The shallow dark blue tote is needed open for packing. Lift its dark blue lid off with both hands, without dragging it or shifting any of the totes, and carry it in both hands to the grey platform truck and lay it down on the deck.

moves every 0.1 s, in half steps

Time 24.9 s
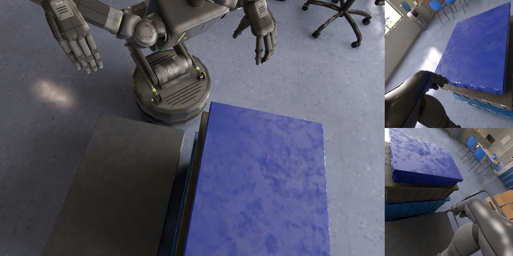C565 R441627363500600500556500417096t515488623i521606624m504606625r487607622l472604602e395633428 L553634380500600500444500583096t515512623i521394624m504394625r487393622l472396602e596618446

R500498504 L500498504
Lt507496501i500497499m500499500
Lt537473501i501491496m500491499r500496499
Lt557443487i503475486m500478495r498487495l497496497
R502496502 Lt549419466i505470479m500462483r496472485l494491493
Lt509414453i504473478m500465480r496470480l490484486
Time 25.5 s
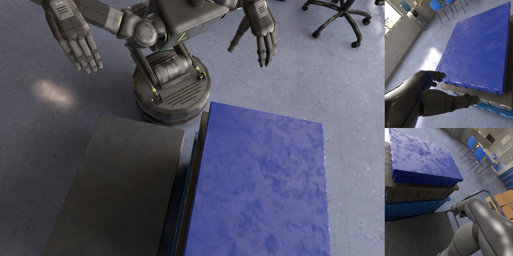C565 R441627363500600500556500417096t515488623i521606624m504606625r487607622l472604602e396633428 L553635380500600500444500583080t565473619i523378616m504377622r486384618l470394602e596618446

Lt485441465i503485485m500479484l491484485
Lt479471483m501492492r499490491l494490489
Lm501497497r499495495
L502498502t493496499l499497496
Rt500499499i500502499 Lm500497496l499497497
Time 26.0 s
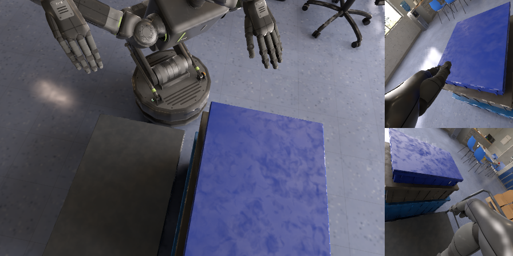C565 R441627363500600500556500417096t515488623i521606624m504606625r487607622l472604602e396633427 L553635380500600500444500583030t559399576i526360601m505347603r483355598l461380589e596618446

Rt500492497i500509496m500505498r500503499
Rt498485492i500518489m500512493r500509495l499505497 Lt499499499m500501500l499498497
Rt500481488i500521486m500520487r500515490l499511492 Ll499498497
Rt500484488i500514489m500514489r500516488l498517485 Ll500500499
Rt500490491i500509492m500510492l499513488
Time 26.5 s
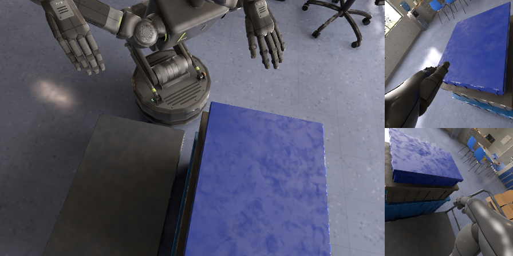C565 R441627363500600500556500417096t514470614i521624613m504622616r487619614l471612597e396633427 L553635380500600500444500583028t556397575i526360601m505347602r482355597l460377584e596618446

Rt500496494m500506494r500508493
Ri500502497r500506495l499504495
Rt501500499l499503496
R502496502 L500496500498502502500
R508496500500502500500 L500494496498504504500
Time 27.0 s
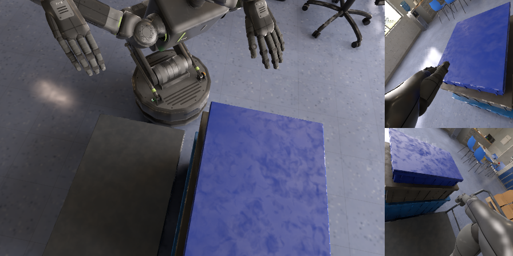C565 R441627363500600500556500417096t515464606i521630607m504630608r487630605l470623586e396633427 L553635380500600500444500583028t556396575i526360601m505347602r482355597l460378585e596618446

R518492498500504500500 L502490488494508508500
R528490493500506500500 L502486480492514514500
R538488489502508502500e514480478 L503482472488518520500
R546486487502512502500e519474474 L505478466487522524500
R552488485502514502500e523470473 L511476462485524524500
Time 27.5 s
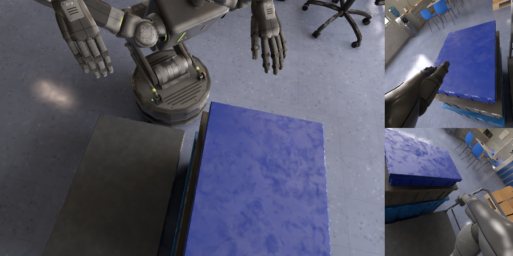C565 R448625360499600502551502414096t515464606i521630607m504630608r487631604l470623586e399628424 L553631373486599494455499589028t556396575i526360601m505347602r482355597l460378585e601622445

R554488485502514502500e527468475 L515474460483522524500
R558490483502516504500e527468465 L519472460481520526500
R560494481502516504500e531468463 L523472457481520526500
R566498479502518506500e537464463 L531474455479520526500
R571502476502520508500e545462459 L539478453477518525500
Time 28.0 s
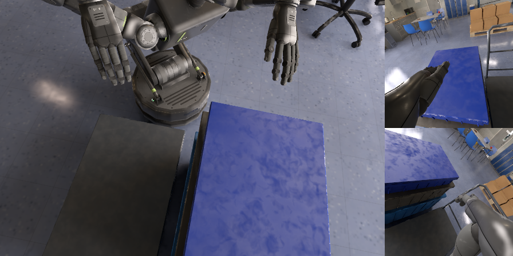C565 R463624355496600504538506408096t515464606i521630607m504630608r487631604l470623586e407619417 L557625361463591483473506596028t556396575i527360601m505347602r482355597l460378585e608631442

R577506474500522508500e551464451 L549478451475516525500
R581512472500522510500e557468443 L555482451477514525500
R585520472498522512500e563470435 L559490449477510525500
R589526472496524512500e569474432 L565496447476508523500
R589532474494522512500e573480432 L569504450478504518500
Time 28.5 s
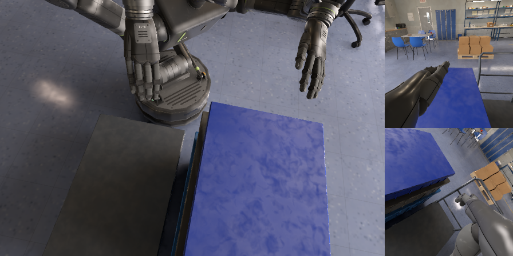C565 R484628347487599506518508402096t515464606i521630607m504630608r487631604l470623586e422610403 L570621347443577472481522596028t556396575i527360601m505347602r482355597l460378585e613642440

R589540474494520512500e577484434 L569512452482502516500
R588544478494518510500e579486438 L569518454484500514500
R588548480492518508500e579496438 L569526456486500512500
R586554484490516506500e581500444 L571534460490498510500
R582558486490514506500e579510440 L571540464494496506500
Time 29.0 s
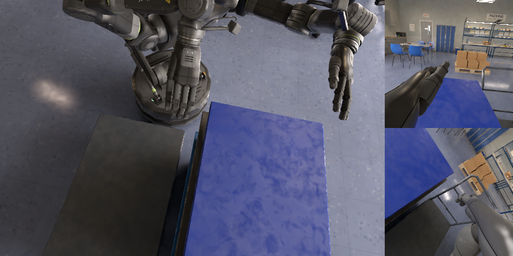C565 R506640341478598503501503400096t515464606i521630607m504630608r487631604l470623586e441608388 L588627334434565463479531593028t556396575i526360601m505347602r482355597l460378585e615652436

R578558490492514502500e572526428 L569542470496494504500
R574560494492514498500e568548414 L569548474
R568562494492512492500e562562415 L570558480502496500500
R562564497494512488500e556568421 L570566486506498498500
R550558499496516484500e543558441 L566566499510498496500
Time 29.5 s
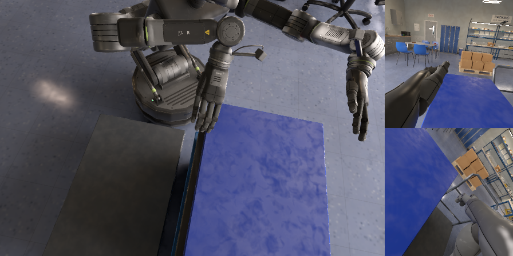C565 R525656338481598498489496401096t515464606i521630607m504630608r487631604l470623586e457619369 L606640328434564461476530592028t556396575i526360601m505347602r482355597l460378585e614657434

R540552501500518480500e529542461 L564572511516500494500
R526548497501520476500e510526480 L557580523520504492500
R512544494503520474500e492520486 L547584533522508494500
R496544490503520474500 L535586541522510494500
R486540488505520474500 L527586545522512496500
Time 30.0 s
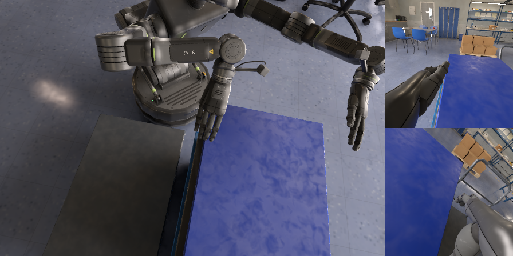C565 R531669337501600501472501404096t515464606i521630607m504630608r487631604l470623586e458626363 L620661333436573475481516597028t556396575i526360601m505347602r482355597l460378585e614659433

R480536490506518478500 L515576546520512498500
R478528492506516482500 L509564542518512500500
R482520494504512486500 L503546536514510500500
R488510496502508492500 L499528524510506500500
R492506498502504496500 L498514516
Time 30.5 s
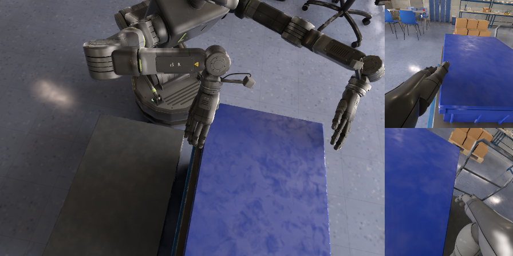C565 R527676335516599504461510409096t515464606i521630607m504630608r487631604l470623586e450632361 L623677342435576492490502599028t556396575i526360601m505347602r482355597l460378585e617665435

L498506508502502500500
L498500506
hold
hold
hold
hold
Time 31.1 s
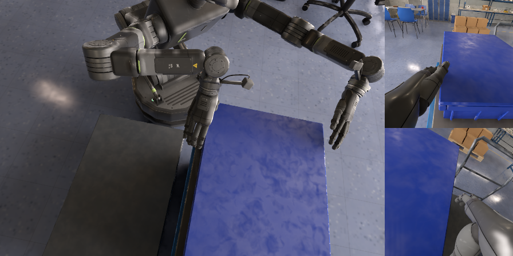C565 R527677335517598504460511409096t515464606i521630607m504630608r487631604l470623586e450632361 L623677343435576493491501600028t556396575i527360601m505347602r482355597l460378585e617665435

R500496502 L496498506
R500494504 L494496508
hold
hold
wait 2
R498500502 L496500504
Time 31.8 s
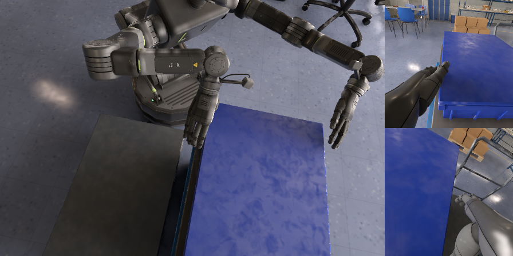C565 R527676335517598504460511409096t515464606i521630607m504630608r487631604l470623586e450632361 L623677343435576493491501600028t556396575i527360601m505347602r482355597l460378585e618666436

R498504502 L494504504
R498506502 L494508504
R498506502 L494508504
R498506502 L494506504
R496506502 L492506504
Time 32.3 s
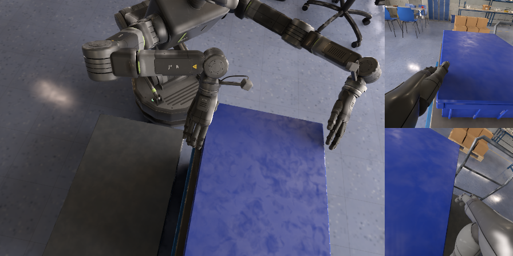C565 R527678335517598504460511409096t515464606i521630607m504630608r487631604l470623586e449632361 L622679343435576493491501600028t556396575i526360601m505347602r482355597l460378585e619669437

R498506502 L494506504
R498506502 L496506504
R500506502 L498506504
R500506502 L498508504
R500506502 L498508504
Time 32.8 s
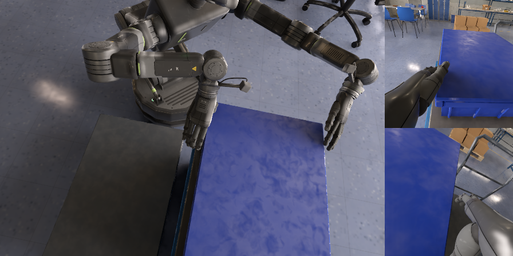C565 R526681335517598504460511409096t515464606i521630607m504630608r487631604l470623586e449633360 L621682343435576493491501600028t556396575i527360601m505347602r482355597l460378585e620671438

R500506502 L498506502
R498506502 L498504502
R498506502 L498506504
R500506502 L498506504
R500508502 L500508504
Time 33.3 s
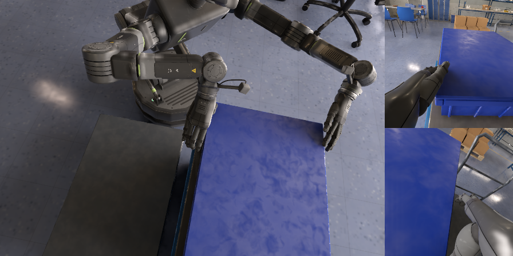C565 R526683335517598504460511409096t515464606i521630607m504630608r487631604l470623586e449634360 L621684343435576493491502600028t556396575i527359601m505347602r482355597l460378585e621672438

R500508502 L500508504i499497496
R500496502 L498496504500500500500
L498494502i498497496
Rt499501501 Li497497495
hold
Li498497494
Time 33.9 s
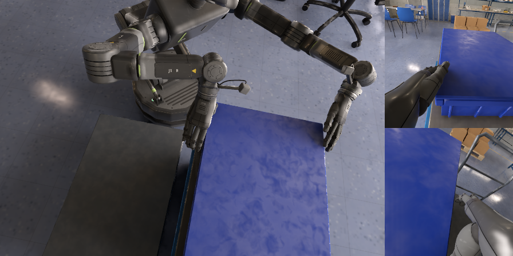C565 R527683335517598505460511409096t515464606i521630607m504630608r487631604l470623586e449634360 L621684343435576493491502600029t556396575i526358599m505347602r482355597l460378585e621673438

Li499497494
L496498504i499497494
R508496498 L488494504i500496493
R516492496 L478492504i501496494
R522494496 L464494505i502498497
R522496500 L456496505
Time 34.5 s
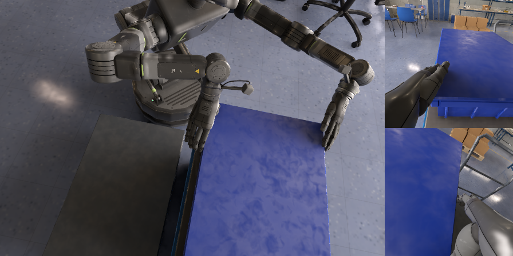C565 R529682334517598505460511409096t515464606i519630606m504630608r487631604l470623586e452633360 L618683343435576492490502600031t556396575i526356596m502346600r482355597l460378585e622675440

R524496501 L452498507m502500501
R524496501i504498502 L452498505500504500500i500498498m504501503
R522496502 L456498505m511503505
R520494504i508496505 L460498503i500498497m515509514
Ri511494506m503499501 Li500500499m517510515
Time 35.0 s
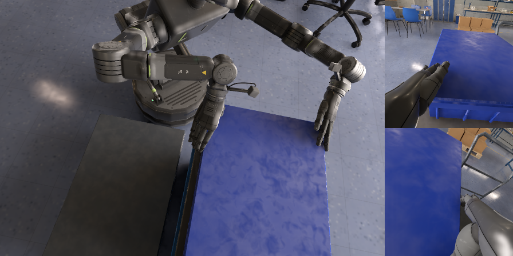C565 R532682333517598504456511411096t515464606i511634602m500632607r487631604l470623586e456632360 L612682344436576488485502599035t556396575i527355595m492337587r478353595l460378585e625679443

Ri513493507 Li500501501m519512518
Ri514491508 Li500502502m520514519r505502502
Ri515490508 Lm521515520r506502502
Ri516489509 Lm522517521r506502503
Ri517488509 Lm523519522r507502503
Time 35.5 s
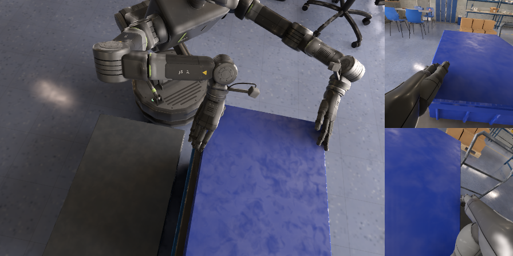C565 R532682333517598504455511411096t515464606i512634603m501631607r487631604l470623586e456632360 L612682343436576486483503598033t556396575i527357597m494339591r480354596l460378585e625679444

Ri518487509 Lm523521522
R510494506i519487510 L476506505m522518520r506502503
R502494506i519486510 L492506504m522519519r505503503
R494494508i519486510 L508502502m522520520r504502502
R490496508i518486509 L516500500504520496500m521520518r501501501
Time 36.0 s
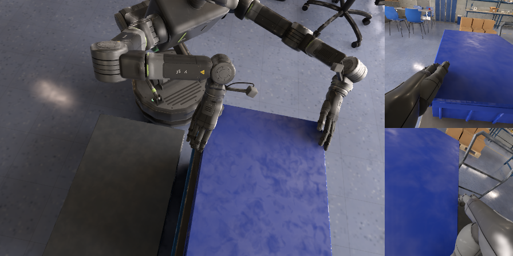C565 R530682333517598504455511411096t515464606i519630606m504631608r487631604l469623585e454632360 L615683343436576488484502599031t556396575i527357597m502343597r487357599l460378585e624678443

R490498506i518486508 L518498500506518496500m520520516r497499499
R492498506 L516498502506516496500m516519515r496499499
R496498506i512489505 L508496504506514494500m514517512
Ri511490504 L500496506506512494500m512515511
Ri509492503 L490496506506512494500m509512509
